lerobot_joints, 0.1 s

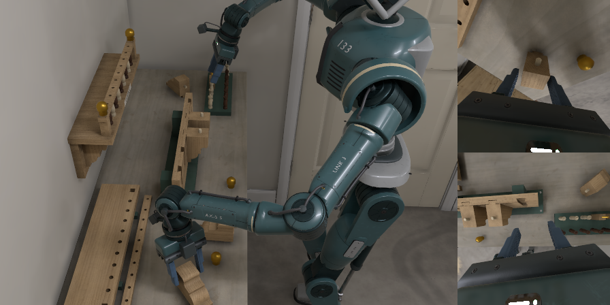R joints 82 65 -89 120 69 -72 47, 457 -259 224, 34 6 -94, 17 -98 0, 56. L joints 47 46 -54 71 53 -95 -36, 483 411 66, -15 21 -97, -81 -59 0, 60. Torso joints 483. Base. Camera 376 1170 1094, 1 -77 -64, -100 -3 2
{"right_j1.pos": 82.1, "right_j2.pos": 65.5, "right_j3.pos": -88.7, "right_j4.pos": 119.8, "right_j5.pos": 69.4, "right_j6.pos": -72.4, "right_j7.pos": 47.2, "right_grip.pos": 51, "left_j1.pos": 47.3, "left_j2.pos": 45.6, "left_j3.pos": -54.0, "left_j4.pos": 70.8, "left_j5.pos": 53.4, "left_j6.pos": -95.3, "left_j7.pos": -36.3, "left_grip.pos": 54, "t1.pos": 483.5, "forward.pos": 0.0, "left.pos": 0.0, "turn_left.pos": 0.0}

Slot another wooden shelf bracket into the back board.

{"right_j1.pos": 82.1, "right_j2.pos": 65.5, "right_j3.pos": -88.7, "right_j4.pos": 119.8, "right_j5.pos": 69.4, "right_j6.pos": -72.4, "right_j7.pos": 47.2, "right_grip.pos": 51, "left_j1.pos": 45.4, "left_j2.pos": 45.0, "left_j3.pos": -54.3, "left_j4.pos": 68.5, "left_j5.pos": 52.5, "left_j6.pos": -92.0, "left_j7.pos": -37.1, "left_grip.pos": 54, "t1.pos": 483.5, "forward.pos": 0.0, "left.pos": -0.1, "turn_left.pos": 0.0}
